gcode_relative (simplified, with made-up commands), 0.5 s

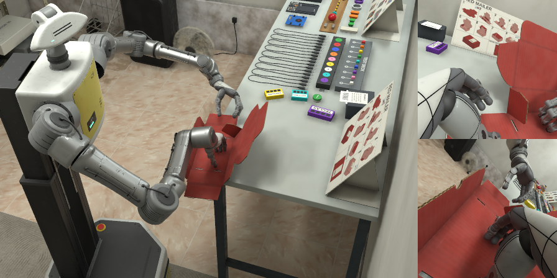R 519 147 839, 14 1 -99, 8 100 2, 66, tips 12 10 134, 24 92 135, 6 93 135, -11 95 131. L 540 372 877, -5 -80 -59, -100 6 0, 46, tips 14 -20 134, 25 -82 135, 6 -82 135, -11 -82 131. Base. Camera 741 -1289 2240, -13 73 -67, 99 13 -4

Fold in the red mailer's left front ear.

T1 G91 G1 X0.0 Y0.0 Z0.0 A0.0 B0.0 C0.0 S67.4
T2 G91 G1 X-101.7 Y8.7 Z4.2 A7.0 B-0.1 C-0.4 S45.8
